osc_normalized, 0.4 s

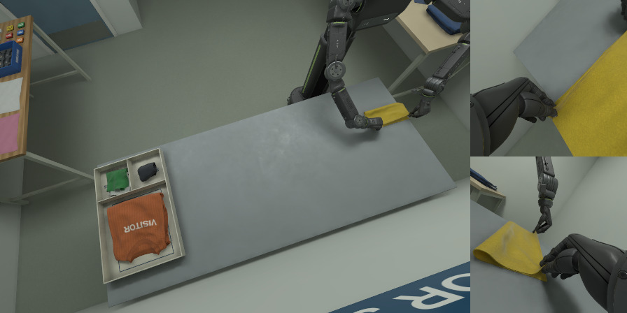R 567 -30 24, 0 53 -85, 23 83 51, 0, tips 10 36 105, 19 42 105, 3 45 108, -11 38 102, -23 40 92. L 559 195 22, -14 -4 -99, -99 10 14, 0, tips 13 -34 106, 18 -43 106, 3 -39 106, -11 -38 103, -24 -40 92. Base. Camera 994 -907 1187, -36 2 -93, 23 97 -7

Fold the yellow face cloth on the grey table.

[0.000, 0.000, 0.000, 0.000, 0.000, 0.000, 0.25, -0.003, -0.211, 0.018, 0.002, 0.178, 0.015, -0.006, 0.141, 0.007, -0.001, 0.103, 0.001, 0.004, 0.127, -0.001, 0.000, 0.000, 0.000, 0.000, -0.004, 0.001, 0.09, -0.008, 0.224, 0.022, -0.003, -0.187, 0.018, -0.002, -0.165, 0.010, 0.000, -0.125, -0.001, -0.002, -0.148, 0.001, 0.000, 0.000, 0.000]
